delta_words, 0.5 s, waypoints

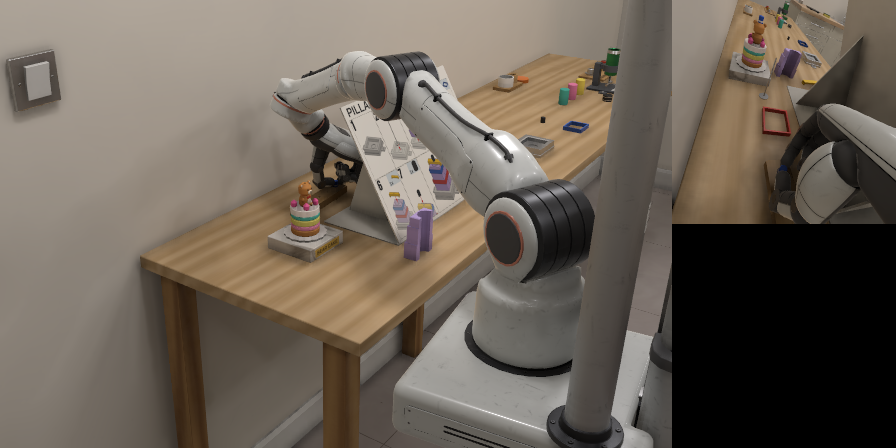R 3 727 1726, -9 98 20, 90 0 44, 0, tips 24 51 154, 26 80 156, 9 62 101, -14 57 90, -30 56 81. Base. Camera 744, 0 43 90, 100 0 0

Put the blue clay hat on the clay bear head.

R left 9 up 42 near 8 ccw 5t500503499i500498499m500501493r500502494l500502495 B500500500
